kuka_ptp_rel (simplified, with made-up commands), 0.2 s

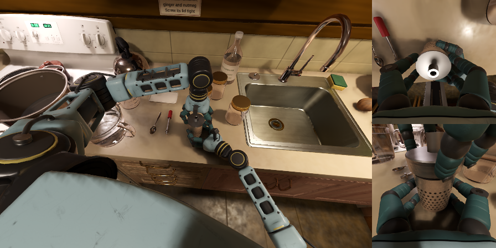R joints 11 11 -48 88 81 -25 22, 434 148 28, 34 91 -21, 94 -35 0, 53, tips 19 -34 130, 19 36 131, -19 36 131, -19 -35 131. L joints 59 42 -65 110 70 -99 164, 438 149 97, 0 -1 -100, 23 -97 1, 52, tips 19 33 130, 19 -35 131, -19 -37 131, -19 35 131. Torso joints 805. Base. Head 27 56. Camera 116 33 577, 49 25 -83, 45 -89 0

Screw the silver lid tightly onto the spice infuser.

R: GRIP(38.3)
L: PTP_REL {A1 -0.77, A2 -0.01, A3 -0.49, A4 -0.24, A5 -0.85, A6 0.89, A7 -0.17}
L: GRIP(37.1)
